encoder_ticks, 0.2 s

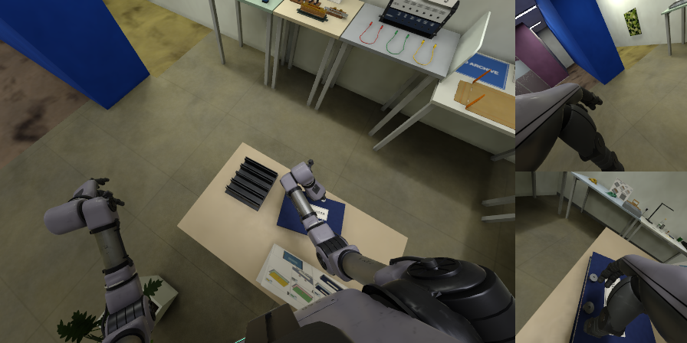R joints 2 1 77 -22 -104 147, 324 -368 893, 10 -5 -99, -82 -56 -6, 66, tips 15 6 124, 24 88 125, 5 88 125, -11 40 66, -27 38 59. L joints 15 23 96 10 -68 27, 576 432 1112, 14 -6 -99, -92 -39 -11, 96, tips 15 12 123, 26 -105 124, 5 -106 125, -16 -106 122, -40 -102 103. Torso joints 679. Base. Camera 212 -21 1766, 34 -14 -93, -37 -93 0
2067,2057,2922,1795,866,3721,66,15,6,124,24,88,125,5,88,125,-11,40,66,-27,38,59,2213,2305,3135,2163,1273,2358,96,15,12,123,26,-105,124,5,-106,125,-16,-106,122,-40,-102,103,679,0,0,2048

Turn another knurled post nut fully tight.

2005,2038,3078,1744,863,3792,75,15,2,124,25,91,125,5,92,126,-11,40,66,-27,38,59,2213,2305,3135,2162,1273,2359,96,15,12,123,26,-105,124,5,-106,125,-16,-106,122,-40,-102,103,679,0,0,2048
